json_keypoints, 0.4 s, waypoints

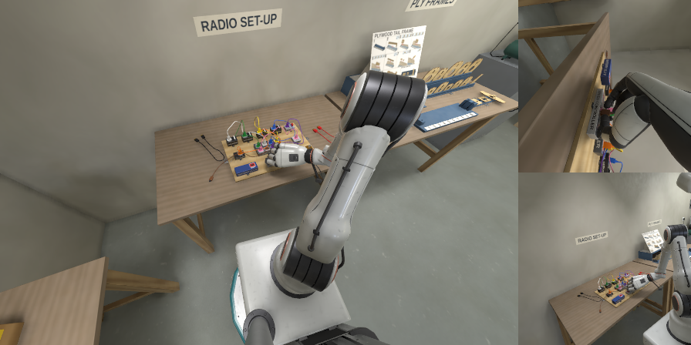R 563 -91 33, 77 12 -62, -3 99 16, 6, tips 22 49 152, 24 90 157, 9 62 104, -14 58 92, -31 56 85. Base. Camera 11 138 715, 57 -14 -81, -25 -97 0
{"arm": {"points": [469.9, -105.7, 107.4, 563.1, -103.6, 30.6, 562.2, -78.2, 34.7], "thumb": [21.6, 48.8, 152.4], "index": [24.5, 90.1, 157.4], "middle": [9.2, 61.5, 103.5], "ring": [-14.1, 57.8, 92.1], "little": [-30.5, 55.8, 84.7]}, "base": [0.0, 0.0, 0.000]}

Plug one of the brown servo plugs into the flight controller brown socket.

{"arm": {"points": [468.0, -104.7, 135.7, 557.0, -109.5, 53.4, 555.0, -73.3, 57.1], "thumb": [30.2, 36.7, 158.3], "index": [24.4, 87.3, 156.5], "middle": [9.1, 61.4, 105.1], "ring": [-14.1, 56.8, 93.2], "little": [-29.4, 56.1, 83.8]}, "base": [0.3, -0.4, 0.000]}
